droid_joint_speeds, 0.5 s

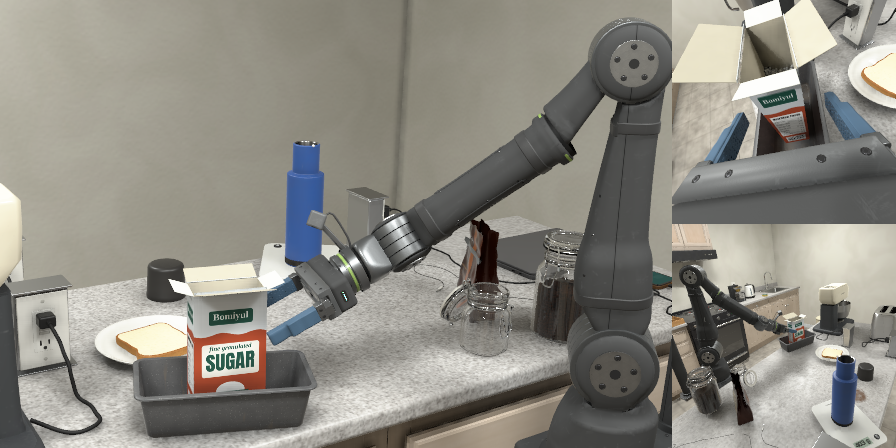R joints 45 8 122 108 29 -125, 436 -269 1058, 87 -21 -45, -24 -97 0, 101. Camera 1027 781 1566, -53 -80 -29, -84 55 4

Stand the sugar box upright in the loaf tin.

[0.15, -0.31, 0.07, -0.53, 0.09, 0.51, 0.08]
